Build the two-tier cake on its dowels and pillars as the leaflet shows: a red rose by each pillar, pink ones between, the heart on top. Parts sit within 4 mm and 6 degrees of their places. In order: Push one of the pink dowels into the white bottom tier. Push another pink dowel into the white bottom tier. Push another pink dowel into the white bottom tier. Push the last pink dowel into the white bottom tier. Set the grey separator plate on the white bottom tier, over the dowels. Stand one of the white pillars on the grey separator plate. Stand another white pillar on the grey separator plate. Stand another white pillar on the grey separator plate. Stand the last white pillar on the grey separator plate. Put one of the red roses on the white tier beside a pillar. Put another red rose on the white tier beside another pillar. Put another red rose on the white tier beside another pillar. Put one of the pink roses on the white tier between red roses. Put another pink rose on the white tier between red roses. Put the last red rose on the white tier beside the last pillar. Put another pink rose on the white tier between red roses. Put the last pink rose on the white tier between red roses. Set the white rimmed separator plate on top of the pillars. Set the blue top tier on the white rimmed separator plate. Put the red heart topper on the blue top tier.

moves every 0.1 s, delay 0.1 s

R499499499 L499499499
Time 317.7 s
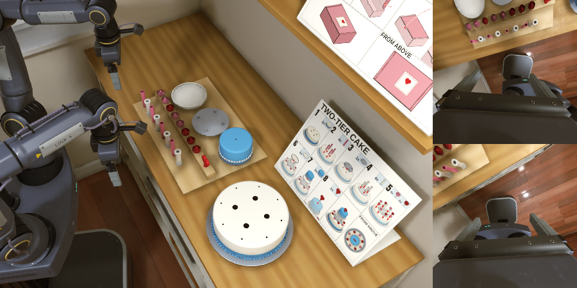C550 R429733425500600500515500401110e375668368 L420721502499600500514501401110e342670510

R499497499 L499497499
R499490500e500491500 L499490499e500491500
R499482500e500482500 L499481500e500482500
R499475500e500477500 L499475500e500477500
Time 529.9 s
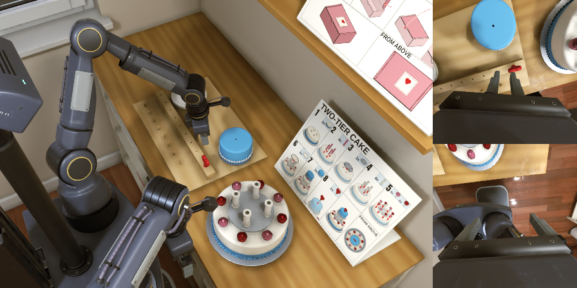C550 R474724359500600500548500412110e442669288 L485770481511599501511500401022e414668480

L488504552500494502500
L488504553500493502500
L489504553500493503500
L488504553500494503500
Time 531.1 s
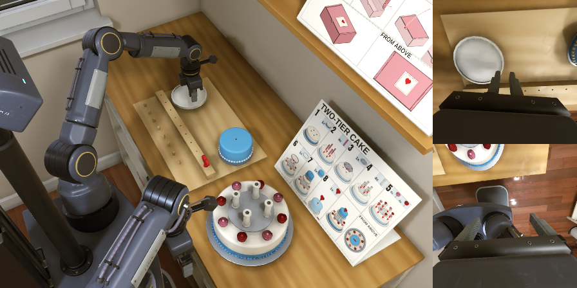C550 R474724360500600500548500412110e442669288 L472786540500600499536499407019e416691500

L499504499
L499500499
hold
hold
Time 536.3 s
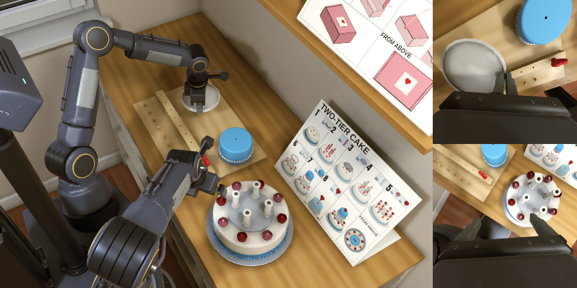C550 R489744420514591539594500466110e463653331 L480770511500600501499501400004e413676489

R509514548510483497500
R510514547511484497500
R510515548512484498500
R509514547511483499500
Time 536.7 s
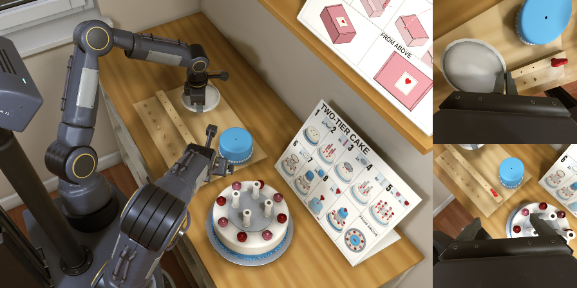C550 R492750438508585552599500486110e471654343 L480770511500600501499501400004e413676489

R509513547511483499500
R509514547511483500500
R508514546511484501500
R508513546511484502500
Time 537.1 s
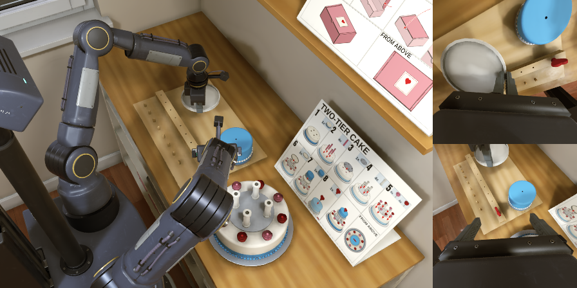C550 R496758460491575565599500513110e496670357 L480770511500600500499500400004e413676489

R508513547512484502500
R509514547511484502500
R509514546510484503500
R508513544509485503500
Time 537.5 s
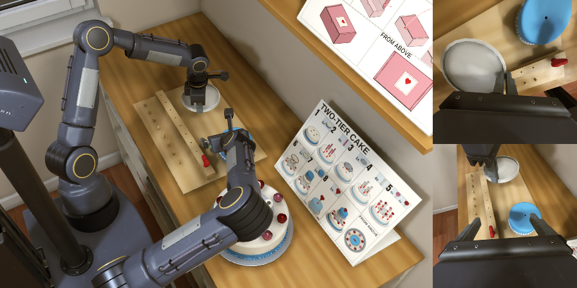C550 R499764481472565571593501536110e514695367 L480770511500600501499501400004e413676489

R507512539508488503500
R505508528506493502500
R503505516503497501500
R502501507
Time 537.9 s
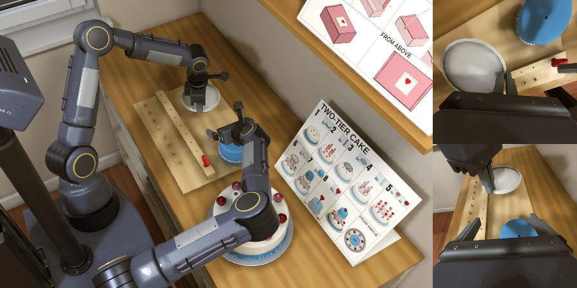C550 R501768493461558572588500547110e518712376 L480770511500600500499500400004e413676489

R500499501501500500500
hold
L500499499
hold
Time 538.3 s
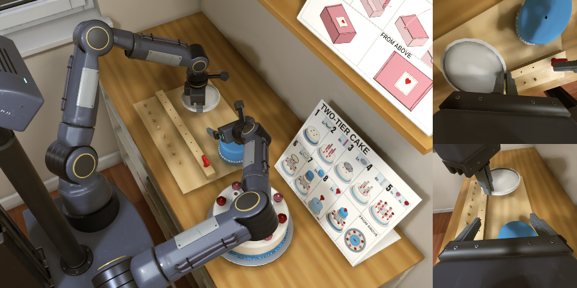C550 R501768494461558572588500547110e518713376 L480770511500600500499500400004e413676489

hold
R500499498
R501499498
hold
hold
R499499498
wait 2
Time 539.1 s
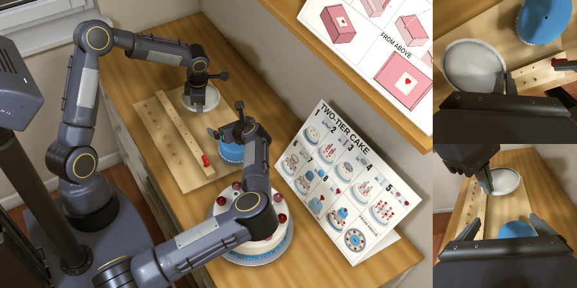C550 R502768494461558572588500547110e518713376 L480770511500600500499500400004e413676489

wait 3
R498497492499501499500
R497493484497503498500
R495488471493507497500
R492484460490511496500 L500498497
